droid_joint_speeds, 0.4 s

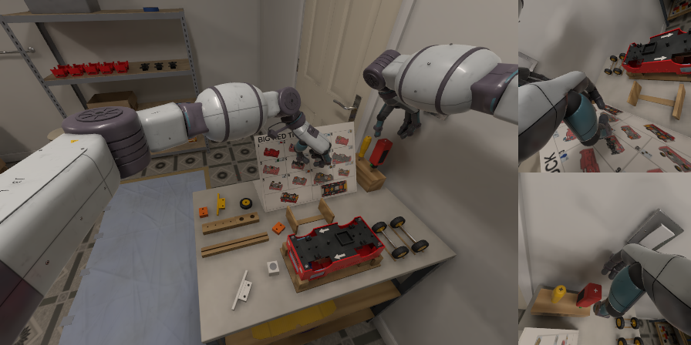R joints 119 39 -105 62 65 -98 112, 889 -474 268, -1 -2 -100, 0 -100 2, 68, tips 21 14 153, 34 102 155, 9 102 155. L joints 106 14 -91 70 113 -56 -69, 791 -174 192, 22 -9 -97, 36 93 0, 4, tips 24 -41 134, 27 -76 136, 9 -54 93. Torso joints 490. Base. Camera 194 2 663, 75 2 -66, 2 -100 0

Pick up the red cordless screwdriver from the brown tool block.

[-0.03, -0.06, 0.00, -0.13, 0.03, 0.00, 0.01, 0.43, 0.000, 0.000, 0.000, 0.000, 0.000, 0.000, 0.000, 0.000, 0.000, 0.00, 0.00, 0.00, 0.00, 0.00, 0.00, 0.00, 0.97, 0.000, 0.000, 0.000, 0.000, 0.000, 0.000, 0.000, 0.000, 0.000, 0.000, 0.000, 0.000, 0.000]
